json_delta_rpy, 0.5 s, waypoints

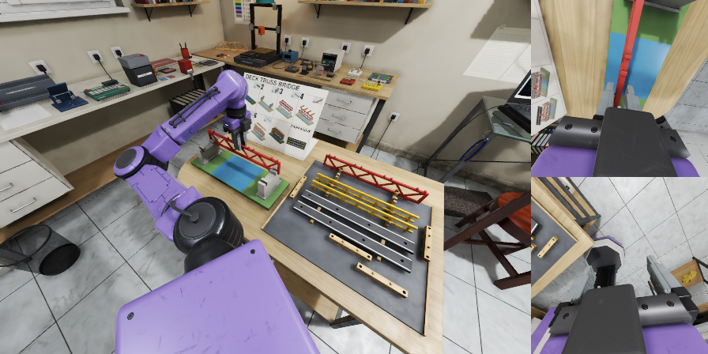R 397 -257 242, 0 0 -100, -1 -100 0, 94. L 261 602 137, 0 0 -100, -89 -45 -1, 22. Head 62 47. Camera 87 71 546, 32 60 -73, 88 -47 0

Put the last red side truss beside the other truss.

{"right": {"position": {"x": 0.1, "y": -0.2, "z": -0.1}}, "left": {"position": {"x": 63.9, "y": -43.0, "z": 39.8}}, "head": {"pan": -0.2, "tilt": 0.0}}
